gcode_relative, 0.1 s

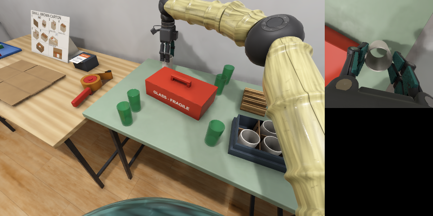R 901 205 110, 0 0 -100, 99 -13 0, 58. Base. Camera 129 22 497, 69 19 -70, 26 -96 0

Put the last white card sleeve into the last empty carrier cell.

G91 G1 X-10.5 Y-12.2 Z16.0 A0.0 B0.0 C0.0 S57.3
